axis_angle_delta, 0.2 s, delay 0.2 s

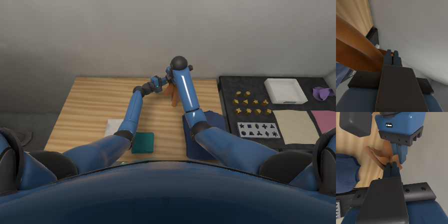R 635 -19 1112, 38 13 -92, 77 50 39, 5. L 686 -1 1066, 60 -78 -17, 37 8 92, 8. Base. Head 0 63. Camera 94 0 1742, 45 0 -89, 0 -100 0

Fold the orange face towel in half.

right position: -0.1 0.0 0.0; gripper: 1.8
